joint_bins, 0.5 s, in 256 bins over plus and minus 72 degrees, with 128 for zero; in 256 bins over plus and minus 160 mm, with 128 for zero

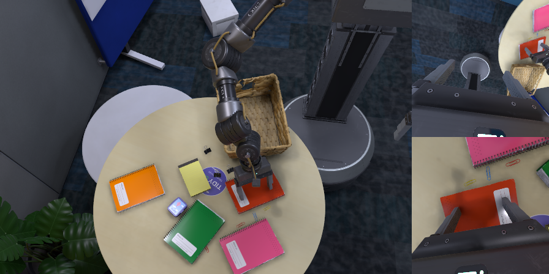R joints 38 41 -48 76 -56 -28 -116, 578 -336 766, 34 20 -92, 51 -86 0, 94. L joints 130 -3 -130 94 -46 38 -173, 517 34 1134, 0 0 -100, 0 -100 0, 110. Torso joints 800. Camera 972 -365 1879, -45 -14 -88, -17 98 -6

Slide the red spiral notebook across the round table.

120 120 130 149 125 96 170 218 128 128 128 128 128 128 128 255 128
